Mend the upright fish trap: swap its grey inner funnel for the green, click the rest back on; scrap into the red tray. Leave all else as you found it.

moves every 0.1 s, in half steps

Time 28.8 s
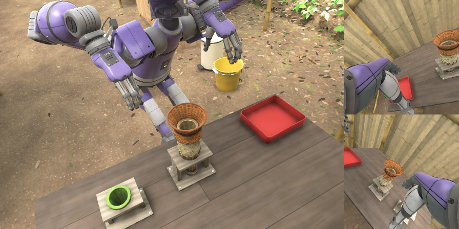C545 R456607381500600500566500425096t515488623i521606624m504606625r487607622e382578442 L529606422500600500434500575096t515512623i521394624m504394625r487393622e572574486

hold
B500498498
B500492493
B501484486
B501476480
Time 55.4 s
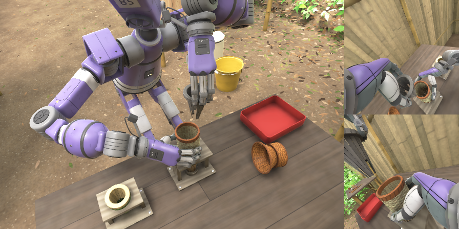C545 R498648362565547560568500427069t516504625i521588625m504589625r487587622e383634382 L506599368494600499496501600067t515494624i521412625m504411625r487417622e549584448

Rt500498500i500502500m500502500r500503500 L590516556501500518500
R496496497t500495500i500506500m500506500r500506500 L589518558501498518500e578540568
R484488485t499490500i500510500m500510500r500510500 L587518558501498518500e569538573
R470478473t499493500i500507500m500507500 L589520558501500518500e562546576
R454472460497498506500 L590526556501500520500e555552579
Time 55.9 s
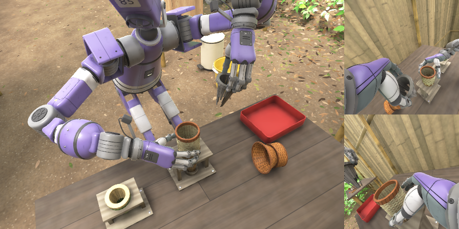C545 R494645358564548560568500427088t516495625i521598625m504598625r487598622e382633383 L532604386475597498495500600067t515494624i521412625m504411625r487417622e570596467

R443472452490494510500 L584532553500500522500
R443480456483490515500e494476499 L584540553500500522500
R449492467478488521500 L582550553498498524500
R454500472476488522500 L577558548500498526500
R454500472476486522500 L575566547500500526500
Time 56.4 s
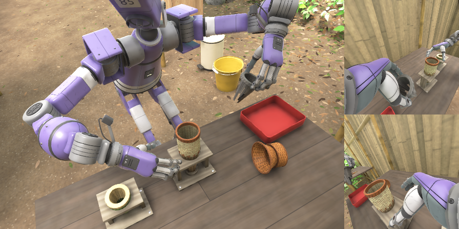C545 R480642349551565556574500433088t516495625i521598625m504598625r487599622e380628383 L551615398456590497494500600067t515494624i521412625m504411625r487417622e580611488

R454500474474486522500 L573568545500500526500e510546571
R456502474474486522500 L569568544500498526500
R452502473472486522500 L573570547499498528500
R453502476472486522500 L571570545500500526500
R454502474470486519500 L572572543500500526500
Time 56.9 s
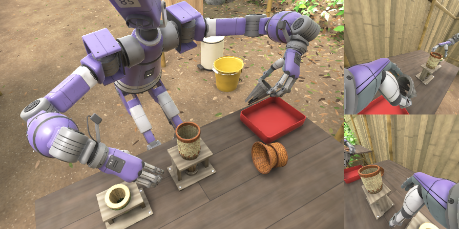C545 R465643340527588540583500445088t515495625i521598625m504598625r487599622e381625382 L572636412433574496493500600067t515494624i521412625m504411625r487417622e581623504

R454502474470486519500 L568570542498498526500
R453504476470486519500 L564572541498498524500
R453504476471486517500 L558572539500500522500
R453504476469486517500 L540564527499500516500
R453506476469486515500 L520548514501500508500e499512496
